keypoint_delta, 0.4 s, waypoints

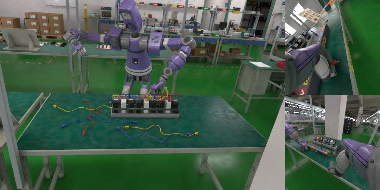R -405 425 1644, 58 81 3, 35 -22 -91, 9, tips 17 30 106, 18 64 108, 6 44 74, -10 40 66. L 143 688 1533, 3 100 -6, 88 0 48, 0, tips 17 -35 105, 19 -56 108, 6 -43 64, -10 -41 57. Base. Camera 692, 3 40 91, 100 -7 0

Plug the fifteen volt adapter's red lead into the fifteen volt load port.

R500500500498501504502499496t500500500i500501500m500500500r500500500 L482465500503499479503498479t502484491i503517488m500499498r500499499
